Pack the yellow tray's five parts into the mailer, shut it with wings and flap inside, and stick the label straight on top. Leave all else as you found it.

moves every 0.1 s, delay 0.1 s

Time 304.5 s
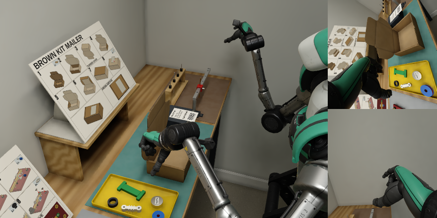C534 R577626589453552571555454570049t515504625i515590626m506544575r490540566l478539560e618687512 L492666425459591491521500402048t515496624i515411625m506456575r490460566l478461559e554649337

R473502493506484489500t500502500i500501500m500499500r500501500l501500500e514501509
R473503491506484489500t500513500i500491500m500499499r500500499l501500499e507502501
R474504489506484490500t500497499i500508500m500500501r500500501l500500501e506502499
R475505488506484491500i500506499
R476507488506485490500r500500501
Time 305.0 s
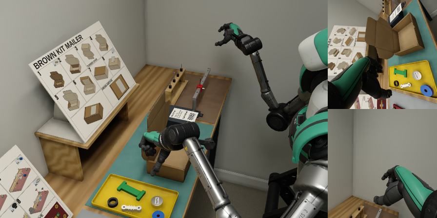C534 R561628584444557561521439576041t515508625i515584626m506543574r490540566l479539559e624688516 L492666425459591491521500402048t515496624i515411625m506456575r490460566l478461559e554649337

R476508487506485490500
R477509485505484490500
R477511484505484491500
R478512482506484491500
R479513481506484491500
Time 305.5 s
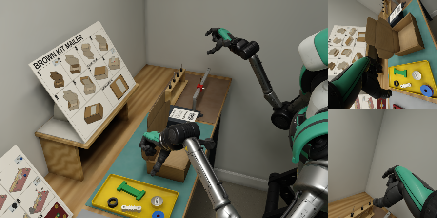C534 R550632578440561551492431572047t515504625i515589625m506544574r490540566l478539560e630688519 L492666425459591491521500402048t515496624i515411625m506456575r490460566l478461559e554649337

R481514480505483490500
R482516480505483491500
R483517478505483491500e518496512
R484518477505483491500e517495512
R485519476504483491500e517494512
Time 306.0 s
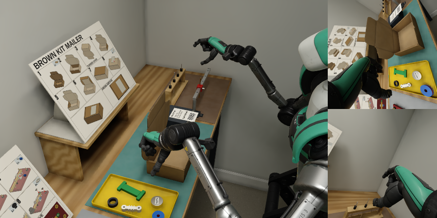C534 R539642566437568538458429557048t515504625i515589625m506544574r490540566l478539560e638687523 L492666425459591491521500402048t515496624i515411625m506456575r490460566l478461559e554649337

R487521475504483492500e516494510
R489522474503483492500e517494510
R491523473503483492500e516493511
R493523472503482493500
R495525472502482493500
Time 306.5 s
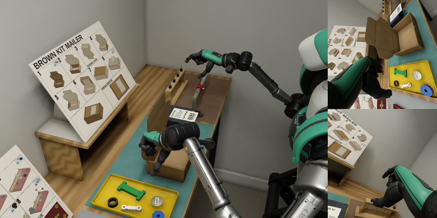C534 R533653552439575524433434535048t515504625i515589625m506544574r490540566l478539560e646684529 L492666425459591491521500402048t515496624i515411625m506456575r490460566l478461559e554649337

R497525472502482493500
R498525473501483493500
R499519478501487495500
R500513485500491496500
R500506492500495498500
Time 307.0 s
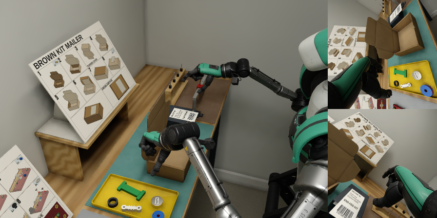C534 R532665538443581510420442514048t515504625i515589625m506544574r490540566l478539560e653679534 L492666425459591491521500402048t515496624i515411625m506456575r490460566l478461559e554649337

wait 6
R501499500
hold
hold
hold
L501504500500503500500t500495500i500505500
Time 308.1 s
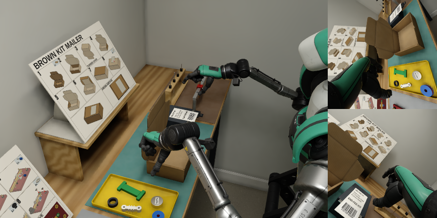C534 R532666537443582508419443511048t515504625i515589625m506544574r490540566l478539560e654678535 L492666425459591491521500402048t515496624i515411625m506456575r490460566l478461559e554649337

L502509499500506501500
L503516499500511501500t500495500i500505500
L503522499500516502500t500499500i500501500
L503526499501518502500t500490500i500510500m500500498r500500499l500499499
L504527498501519502500t500498500i500501500m500501500r500500501l501500500
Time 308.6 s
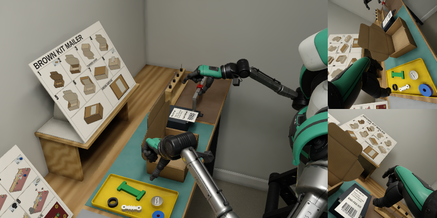C534 R532666537443582508419443511048t515504625i515589625m506544574r490540566l478539560e654678535 L493673425456590499503500400040t515491624i515417626m506456574r490460566l478461559e557649335

L504527498501519502500t500493500i500506500m500501500r500499500
L504527499501519502500t500503500i500496500m500500501r500500501l500500501
L504527499501519502500
L504527499500519502500
L504527498500519502500
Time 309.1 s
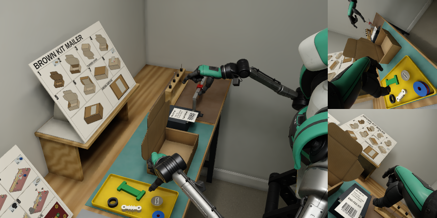C534 R532666537443582508419443511048t515504625i515589625m506544574r490540566l478539560e654678535 L495687425455588515470501405036t515488624i515418626m506456575r490460566l479461560e560652333

L504527498500519501500
L503527498500518501500
L502525499500517502500
L502520499500514502500
L501514500500510501500
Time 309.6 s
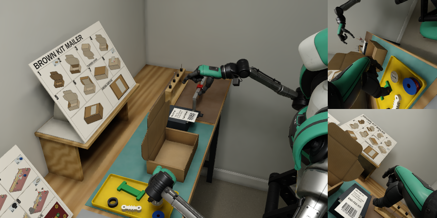C534 R532666537443582508419443511048t515504625i515589625m506544574r490540566l478539560e654678535 L497700425459587528444500417037t515489624i515418626m506456575r490460566l478461560e561658336

L501507500
L501502500500502500500
hold
hold
L499504499
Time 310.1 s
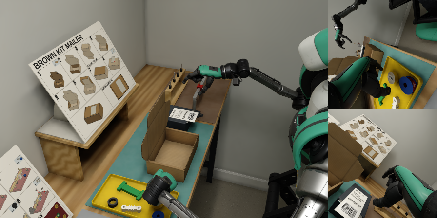C534 R532666537443582508419443511048t515504625i515589625m506544574r490540566l478539560e654678535 L497703425461587532436500423037t515489624i515418626m506456575r490460566l478461560e560660338

L499509499t500496500i500502500
L500514499500499500500t500494500i500505500
L501515499
L501512500t500496500i500505500
L500508500t500497500i500505500
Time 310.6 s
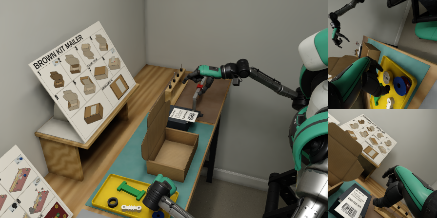C534 R532666537443582508419443511048t515504625i515589625m506544574r490540566l478539560e654678535 L497709424461587532437500422029t515483624i515422626m506456575r490460566l478461560e561661339

L500504500t500497500i500505500
Lt500496500i500506500
Lt500496500i500506500
Lt500495499i501507499r500500499
L500499500t501481496i502519495m500500497r500500497l501500498
L501496504t502469490i504531489l501500497
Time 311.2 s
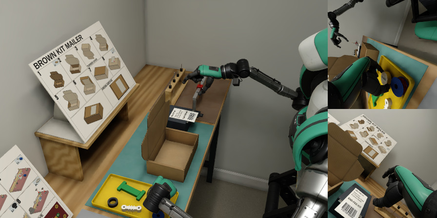C534 R532666537443582508419443511048t515504625i515589625m506544574r490540566l478539560e654678535 L497710424461587532437500422024t516481625i515428626m506456575r490460566l478461560e561662339

L501490509t503465488i505533487m500500497r500500497
L502481518500501500500t503464487i506535486m500500497r500500497l501500497
L503473528500502500500m500500497r500500497
L506468538500503500500m500500497r500500497l500500498
L507469543500503500500m500500497r500500497l500500498
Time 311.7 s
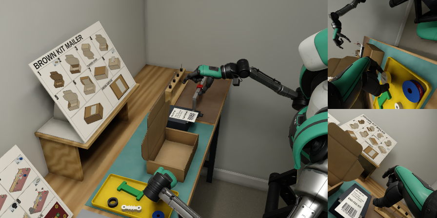C534 R532666537443582508419443511048t515504625i515589625m506544574r490540566l478539560e654678535 L498705429461587532436500423021t515478624i514429625m506456570r490460562l479461556e558662342

L508473548500504500500
L509480550500504500500m500500497r500499498l500499498
L510490551500504500500
L511498549500503500500m500500497l500499498
L509503539500503500500m500499498r499499499
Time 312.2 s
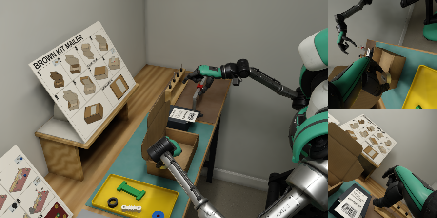C534 R532666537444582508419443511048t515504625i515589625m506544574r490540566l478539560e654678535 L502692455464587534431500427021t516478624i514429625m506456565r491460558l479460553e549665358

L506503526
L503503512
Lr500499499l500499499
hold
L500499500
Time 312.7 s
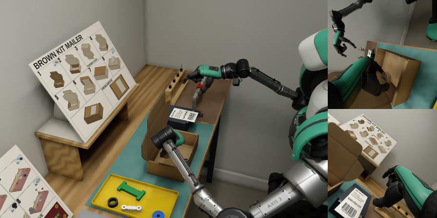C534 R532666537443582508419443511048t515504625i515589625m506544574r490540566l478539560e654678535 L505693467465587535429499429021t516478624i514429625m506455563r490459557l478459551e547667367

hold
hold
hold
L500499500
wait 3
L502502507500501500500
L503506515
L504511526500501500500t501465488r500499500
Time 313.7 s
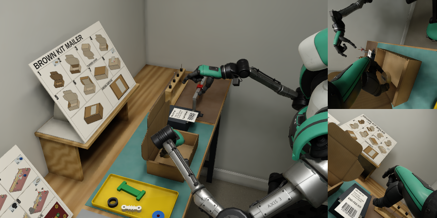C534 R532666537443582508419443511048t515504625i515589625m506544574r490540566l478539560e654678535 L505693468465587535429499430021t516478624i514429625m506455563r490458556l478458551e546667368

L505514534500502500500e495502527
L506516540500503500500
L506517540501504500500
L506518537501504500500
L505519530500503500500t505465488
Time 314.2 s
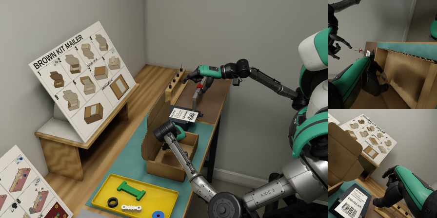C534 R532666537444582508419443511048t515504625i515589625m506544574r490540566l478539560e654678535 L508701486467587537426500433021t513478624i514429625m506455563r490457556l478458551e545668382

L503518519
L502517509t504473492i505527491
L501513502t501490498i502510498
L500508500t499500500i499500500
L500503500t499501500i498499500
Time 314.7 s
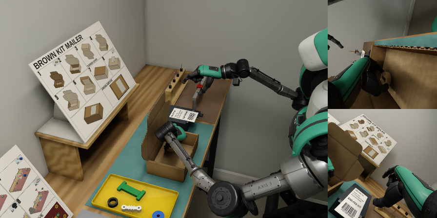C534 R532666537443582508419443511048t515504625i515589625m506544574r490540566l478539560e654678535 L510710495468587537424500435022t513479624i516429626m506455563r490457556l478458551e546670391

Lt500501500i499498500
Lt500501500i500498500
Lt501505500i500495500m500500502r500501501l500501501
Lt501507500i500493500m500501506r500501504l501503503
Lt502504500i501496500m500500506l500501504
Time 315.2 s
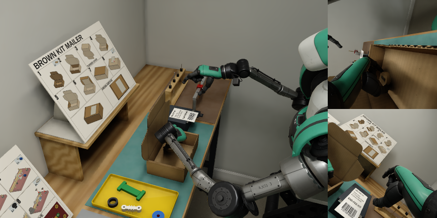C534 R532666537443582508419443511048t515504625i515589625m506544574r490540566l478539560e654678535 L510711495468587538424500435028t513483624i514425626m506455563r490458556l478459551e547670391

Lm500500506r500501507l500501503
L500499500t501499500m500500505l500500505
L500495498m500501504r500501505
L499488495r500500502l501500504
L497479487500499500500m500500501
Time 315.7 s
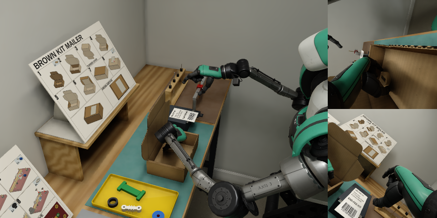C534 R532666537443582508419443511048t515504625i515589625m506544574r490540566l478539560e654678535 L510710494468587538424500435033t514486624i515421626m506456573r490460565l478461558e546670391

L494472477500497500500t501497500i500503500m500500501
L492470465500495500500t501495500i500505500
L490472456500494500500t500495500i499505500
L488478450500494500500t500497500i500504500
L487483448500494500500t500487498i501514497m500500498r500500498l500500498
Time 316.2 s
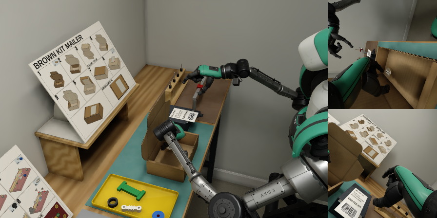C534 R532666537443582508419443511048t515504625i515589625m506544574r490540566l478539560e654678535 L506697481465587536428500430026t515482624i515425626m506457574r490459566l479461560e545668378

L486490446500493499500t500498499i500504499m499500500r499500500l500501500
L484495446500493499500t500502500i500497500m500500501r500500501l500500501
L481501447500493500500m500500501l500500501e510490462
L478506449500493500500
L472511454500494500500
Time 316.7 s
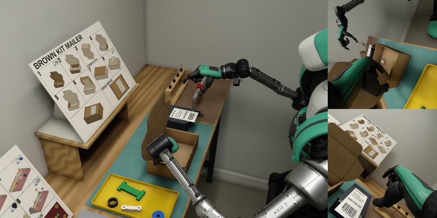C534 R532666537443582508419443511048t515504625i515589625m506544574r490540566l478539560e654678535 L499692456462587532436500423021t515478624i515429625m506457574r490460566l479461560e549664357

L467516461500494500500
L461519475500493500500
L458520487500493500500
L465517498499495500500
L476512503
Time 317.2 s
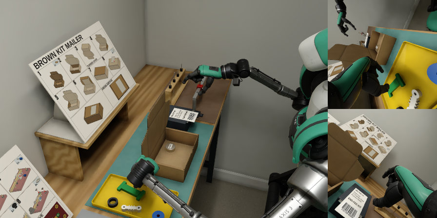C534 R532666537443582508419443511048t515504625i515589625m506544574r490540566l478539560e654678535 L482700437458586528446501416023t515480624i515427625m506457574r490459566l479461560e550663354

L488505504
L496501502500499501500
hold
hold
L500503499
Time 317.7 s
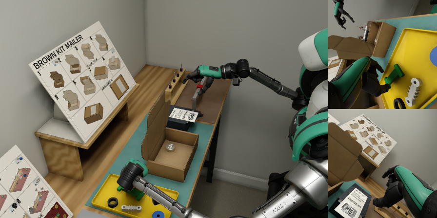C534 R532666537443582508419443511048t515504625i515589625m506544574r490540566l478539560e654678535 L473704438457587526449500414023t515480624i515427625m506457574r490459566l479461560e547664359

L499508499t500497500i500501500
L499512499t500495500i500504500
L500514499
L501512499500499500500t500496500i500504500
L501508500t500497500i499504500
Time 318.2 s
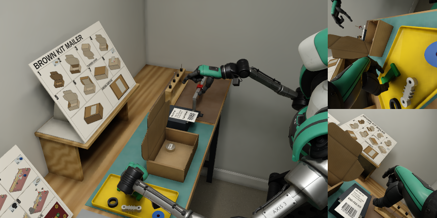C534 R532666537443582508419443511048t515504625i515589625m506544574r490540566l478539560e654678535 L473708437457586526449500414018t515476624i516430625m506457574r490459566l479461560e548665360

L500504500t500497500
Lt500497500i500504500
Lt500497500i500505500
Lt500496500
Lt500494499i501506499
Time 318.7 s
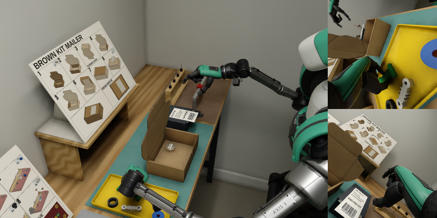C534 R532666537443582508419443511048t515504625i515589625m506544574r490540566l478539560e654678535 L473711437457586525450500414011t515472624i515435625m506457574r490459566l479461560e548666360

Lt501481494i503518493m500500497r500500497l500500498
Lt503470487i505530486l501500497
L502498500t504467486i506531485m500500497r500500497
L505496500t504467486i505532485m500500497r500500497l501499497
L513490499500499500500m500500497
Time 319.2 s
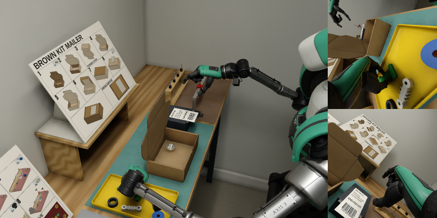C534 R532666537443582508419443511048t515504625i515589625m506544574r490540566l478539560e654678535 L473710437457586525450500414007t515469624i517437625m506457571r490460563l479461557e548666360

L522484499500497500500t505471487i505528487m500500497r500500497l500500498
L531478502500494500500t504480491i503517492m500500497r499500497l500500498
L537473507500491500500t505477489i504520490m500500497l500500498
L540472517500489500500t501504503i498493504m500500507r500500506l500501505
L539473526500489499500t501502503i498494504r500500507l500501506
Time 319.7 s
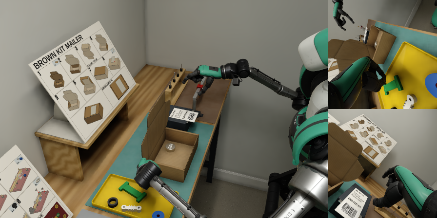C534 R532666537443582508419443511048t515504625i515589625m506544574r490540566l478539560e654678535 L483703437455586523455500411000t514458621i518450621m506457567r490460559l479460554e554664349

L534477535500489499500t501500503i499497503
L529482542500488499500t501497501i500502501
L524490546500488500500t501497499i501506499
L519496546500489500500t502483493i503517493m500500498r500500499l500499499
L513501537500492500500t504471486i506528485m500500497r500500497l501500497
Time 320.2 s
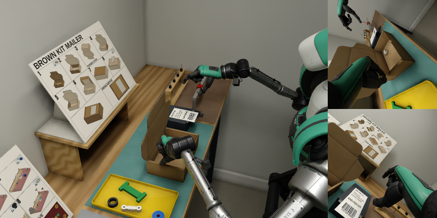C534 R532666537444582508419443511048t515504625i515589625m506544574r490540566l478539560e654678535 L501691453452587513474500403000t515459625i516446626m506457574r490460566l479461559e553667353

L508504525500495500500t505466482i507533480m500500497l501499497
L503503512500497500500i507532481m500500497r500500497
Lm500500497r500500497l501500498
Lt507468483m500500497l500500498
Lm500500497r500500497l500500498
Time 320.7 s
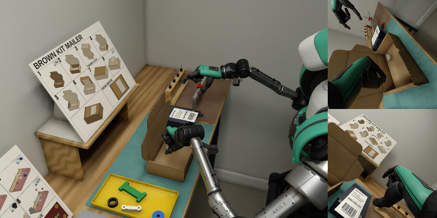C534 R532666537443582508419443511048t515504625i515589625m506544574r490540566l478539560e654678535 L506692467451587507485500401000t512456623i517449625m506456569r490460562l479460556e551671364

Lm500500497l500500498
Lm500500497r500499497l500499498
L498500496500501500500t507473486i506528484m500500499r500500499l500500499
L494499490500502500500t505493496i502509495m500500503r500500502l500500502
L487499479500506500500t503515501i499485501m500500506r500501504l501501506
L481499466501510500500t502522501i498479500m500500506l500501505
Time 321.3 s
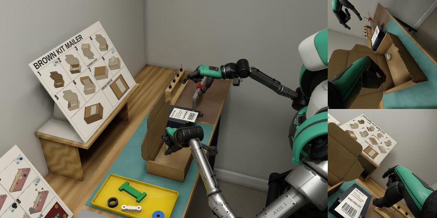C534 R532666537443582508419443511048t515504625i515589625m506544574r490540566l478539560e654678535 L506692466451587508484500401000t512456623i517449625m506456565r490460558l478460553e551670362

L477503457501514500500t501521502i498480501m500500506r500500502l500500504
L475507453500516500500t500512500m500500502r500500502l500500502
L473512456500517500500m500500502r500500502
L469516461500517500500r500500502
L464518470500517500500t500501500r500500502
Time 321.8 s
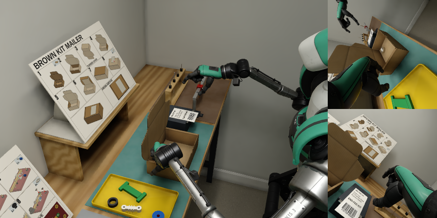C534 R532666537443582508419443511048t515504625i515589625m506544574r490540566l478539560e654678535 L494695445454586519461500408022t515479624i515427626m506457573r490460564l478461559e553663349

L459517479500515500500
L463515488500512500500
L473512494500508500500
L485507498500505500500
L494503499
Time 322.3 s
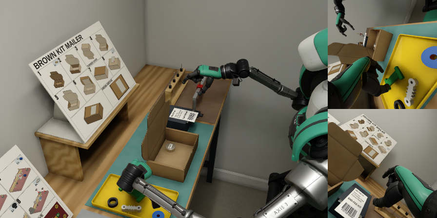C534 R532666537444582508419443511048t515504625i515589625m506544574r490540566l478539560e654678535 L476703436460587530440501420024t515480624i515427626m506457574r490460565l479461559e547662358

hold
hold
hold
hold
hold
L499500499
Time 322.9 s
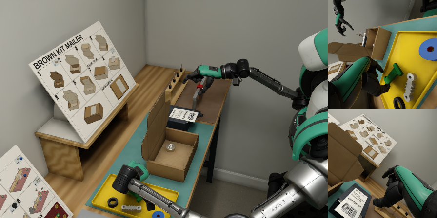C534 R532666537443582508419443511048t515504625i515589625m506544574r490540566l478539560e654678535 L474704436461587531439501421024t515480624i515426626m506457574r490460565l479461559e546662360

hold
hold
hold
L501503501500499501500
L501508501t500498500i500503500
L501513501499498500500t500495500i500506500
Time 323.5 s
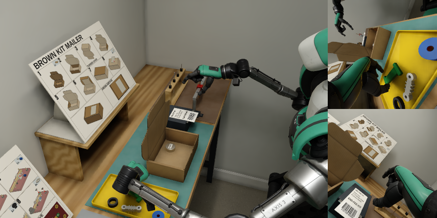C534 R532666537443582508419443511048t515504625i515589625m506544574r490540566l478539560e654678535 L474705436460586531439500420023t515480624i515427626m506457574r490460565l479461559e546662360

L501515501
L500512501t500496500i500506500
L500508500t500497500i500506500
Lt500497500i500506500
Lt500496500i500506500
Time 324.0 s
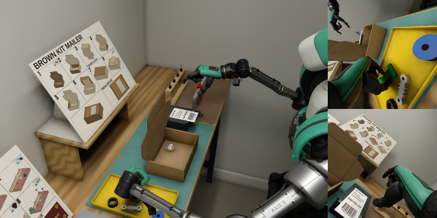C534 R532666537443582508419443511048t515504625i515589625m506544574r490540566l478539560e654678535 L474711436460587529441500420013t515474624i515436626m507457574r490460565l479461559e547664361

Lt500501500i500502499
Lt501488497i502514495m500500499r500499499l500500499
Lt502475491i504525489m500500497r500500497l501500497
L504496500t504465485i507532484
L509492500t504466486m500500497r500500497l501499497
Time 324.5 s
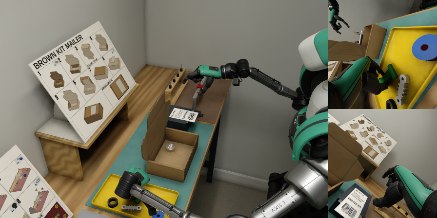C534 R532666537443582508419443511048t515504625i515589625m506544574r490540566l478539560e654678535 L474711436460587529441500420010t515472624i516439625m507456572r490460563l479461558e547664361

L517484501500501500500m500500497r500500497
L525477503500502500500m500500497r500500497l500500498
L532471508500503500500m500500497r500500497l500500498
L536470514500505500500
L537472522500506500500m500500497r500499498l500499498
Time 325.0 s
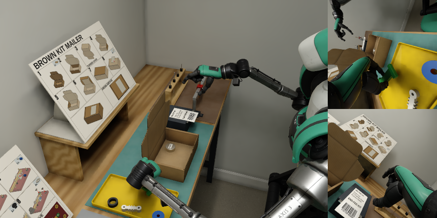C534 R532666537443582508419443511048t515504625i515589625m506544574r490540566l478539560e654678535 L484702437460586530439499421009t515472624i516439625m507456568r491460559l479460554e550663353

L535476530500506499500
L531482538501506499500m500500497r499499498l500499498e493500512
L527488544501506499500
L522496546500506500500m500499498r499499499l500499499
L518502545500505500500t503470488i506529486m500499498r500498499l500499499
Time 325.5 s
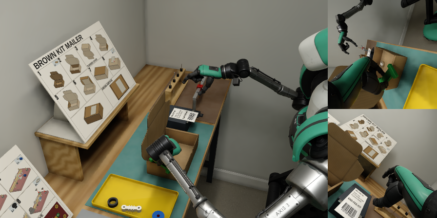C534 R532666537443582508419443511048t515504625i515589625m506544574r490540566l478539560e654678535 L503691455464587535430500428009t515471624i516439625m507456564r490459557l478459551e549663356

L511505535500504500500t502478493i504522492
L507505523501503500500i504521492
L503503511t502475491i504525490
Lt502482494i502518493r500499499
Lt502485496i500515495
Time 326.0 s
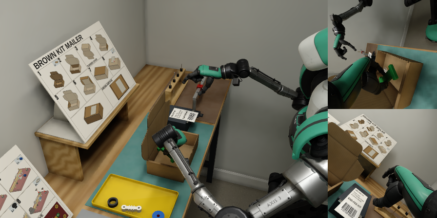C534 R532666537443582508419443511048t515504625i515589625m506544574r490540566l478539560e654678535 L507693469466586537427500432010t514472624i519439626m507455563r490457556l478458551e546666367

Lt503485496i499515494
L500501500
L500505503
L500510507
L501518513500502500500
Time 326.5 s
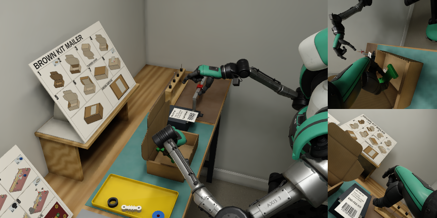C534 R532666537443582508419443511048t515504625i515589625m506544574r490540566l478539560e654678535 L507694470466586537427500432011t515473624i516440625m507455562r490457555l478458551e546666368

L501525516
L501529515500502500500
L501528511499502500500t502481495r500500501
L501523506t502478493i503518493
L500517503t502482495i503516495
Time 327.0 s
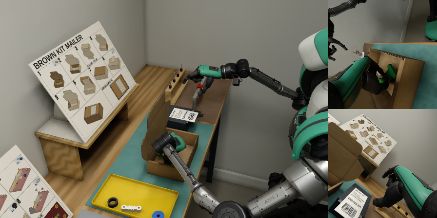C534 R532666537444582508419443511048t515504625i515589625m506544574r490540566l478539560e654678535 L508706476467587538424500435011t516473624i516440625m507455562r490457555l478458551e547669374

L500511500t501494499i501506499r500500499
L500506500t500501500i500500499
Lt500502500i500500499
Lt501503500i500499499
Lt501503500i500499500
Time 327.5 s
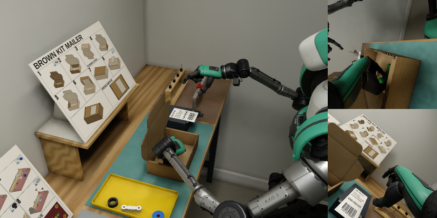C534 R532666537443582508419443511048t515504625i515589625m506544574r490540566l478539560e654678535 L508711477467587538424499435013t515474624i515437625m507455562r490457555l478458550e548671376

Lt500505500i499494500m500500502r500501501l500501501
Li500494500r500501504l501503503
L500499499i500495500m500502507r500502507l500501504
L500493499t500499500m499502508r499500505l501502504
L499485497501499499500t500498500m499501507r500500502l501501505
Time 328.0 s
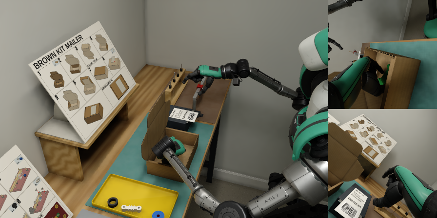C534 R532666537443582508419443511048t515504625i515589625m506544574r490540566l478539560e654678535 L508711477467587537424499435021t515479624i515431625m507457568r490459561l478460554e548671376

L496473490501496498500m500500502r500500502
L493463482501493497500m500500502l500500503
L488461471502489496500m500499502r500500502
L485467461503486494500r500500502
L482481453503485493500l500500501
